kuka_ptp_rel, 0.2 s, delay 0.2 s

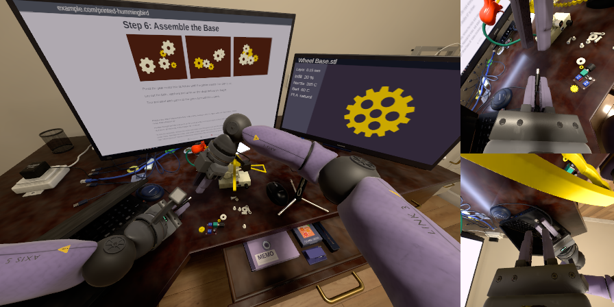R joints 91 30 -74 78 -75 76 -60, 449 -18 130, -2 57 -82, -96 -23 -13, 16. L joints 106 44 -126 125 -9 -43 -113, 433 31 89, 75 -53 -40, -65 -48 -58, 7. Torso joints 244. Head -15 34. Camera 155 -23 423, 80 -21 -57, -26 -97 0

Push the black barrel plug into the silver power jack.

R: PTP_REL {A1 -6.32, A2 7.06, A3 1.91, A4 9.80, A5 3.53, A6 -12.65, A7 3.55}
R: GRIP(18.6)
L: PTP_REL {A1 1.48, A2 3.34, A3 -0.43, A4 2.71, A5 5.88, A6 -0.77, A7 2.15}
L: GRIP(0.0)
SET_torso({t1 -1.8})
